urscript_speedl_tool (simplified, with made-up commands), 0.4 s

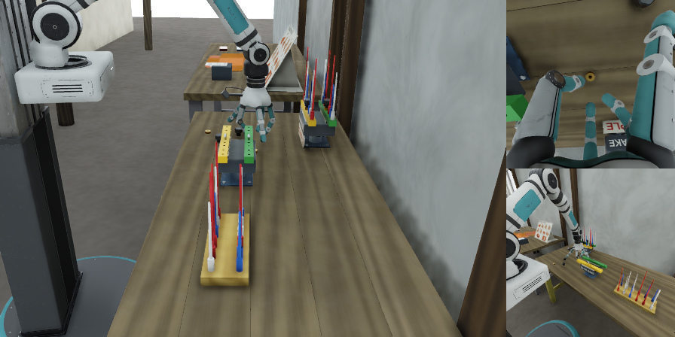R 13 484 1353, 0 100 0, 87 0 50, 41, tips 0 -28 147, 110 -36 132, 17 23 147, -17 23 147, -113 -37 129. Base. Camera 561, 1 42 91, 100 -2 0

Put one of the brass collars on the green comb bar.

speedl(in_tool([0.001, 0.000, 0.101, 0.00, 0.00, 0.00]), a=5)
rq_move(189)
set_thumb([0.000, 0.000, 0.000])
set_index([0.000, 0.000, 0.000])
set_middle([0.000, 0.000, 0.000])
set_ring([0.000, 0.000, 0.000])
set_little([0.000, 0.000, 0.000])
set_base([0.000, 0.000, 0.000])
